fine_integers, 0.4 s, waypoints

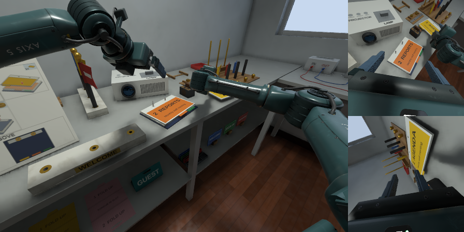R 671 -418 112, 68 -67 -29, -13 28 -95, 45. L 573 -104 210, 58 -50 -65, -64 -77 1, 110. Base. Head -20 34. Camera 112 -31 350, 78 -29 -56, -35 -94 0
67111,-41821,11218,-7247,20545,-14499,4488,57259,-10415,21044,24528,-8845,11307,10977,0,0,0,-3525,5926

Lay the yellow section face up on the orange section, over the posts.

67811,-43666,10451,-4405,25658,-14122,4488,57266,-10407,21036,24523,-8845,11302,10977,-1,0,1,-3522,5926
